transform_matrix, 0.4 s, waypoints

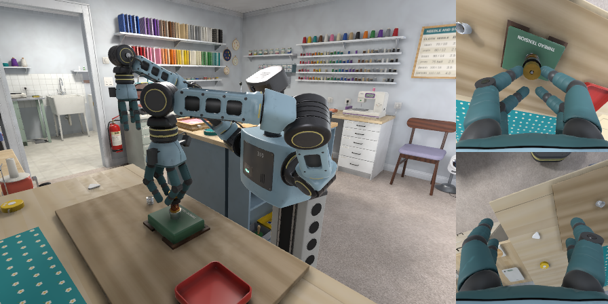R 522 -205 209, 0 0 -100, 0 100 0, 112, tips 19 -66 131, 19 66 131, -19 66 131, -19 -66 131. L 497 196 109, 0 0 -100, -57 82 0, 22, tips 19 19 131, 19 -20 131, -19 -12 130, -19 13 130. Base. Camera 618 721 384, -44 -84 -31, -89 46 1
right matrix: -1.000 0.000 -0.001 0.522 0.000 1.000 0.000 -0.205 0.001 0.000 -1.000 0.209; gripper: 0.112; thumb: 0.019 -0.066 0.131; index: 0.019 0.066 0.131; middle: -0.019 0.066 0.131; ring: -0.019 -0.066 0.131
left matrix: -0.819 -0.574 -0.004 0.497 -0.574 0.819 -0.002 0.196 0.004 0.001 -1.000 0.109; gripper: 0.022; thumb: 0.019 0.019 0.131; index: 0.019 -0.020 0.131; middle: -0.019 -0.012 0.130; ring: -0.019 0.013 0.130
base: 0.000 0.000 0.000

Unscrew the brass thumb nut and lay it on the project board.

right matrix: -1.000 0.000 0.000 0.522 0.000 1.000 0.001 -0.204 0.000 0.001 -1.000 0.209
left matrix: -0.999 -0.041 -0.005 0.500 -0.041 0.999 0.001 0.185 0.005 0.001 -1.000 0.109; gripper: 0.033; thumb: 0.019 0.024 0.131; index: 0.019 -0.025 0.131; middle: -0.019 -0.017 0.130; ring: -0.019 0.019 0.130
